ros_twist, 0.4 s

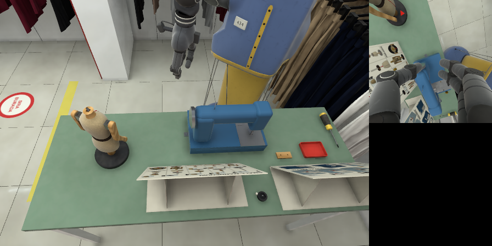R 598 -90 397, -1 -7 -100, -97 -24 3, 40, tips 0 -32 177, 15 31 178, -15 31 178. Base. Camera 1094 238 904, -49 -30 -82, -55 83 3

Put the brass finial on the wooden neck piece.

twist: {linear: {x: -0.222, y: 0.136, z: -0.015}, angular: {x: 0.03, y: -0.01, z: 0.14}}
gripper: {position: 0.039}
thumb: {thumb_x: 0.000, thumb_y: 0.000, thumb_z: 0.000}
index: {index_x: 0.000, index_y: 0.000, index_z: 0.000}
middle: {middle_x: 0.000, middle_y: 0.000, middle_z: 0.000}
cmd_vel: {linear: {x: 0.000, y: 0.000}, angular: {z: 0.000}}
